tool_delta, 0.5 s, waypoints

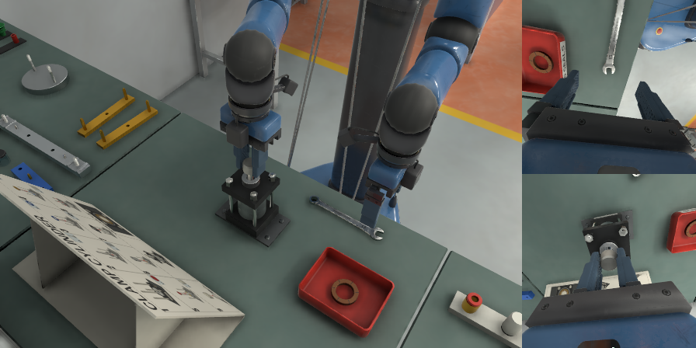R -25 585 556, -2 100 -3, 81 0 -59, 27. L 219 648 516, 0 100 0, 60 0 80, 94. Base. Camera 1599, -1 74 67, 100 1 0

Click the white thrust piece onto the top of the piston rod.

R500500500500500500519 L500500500 B500500500
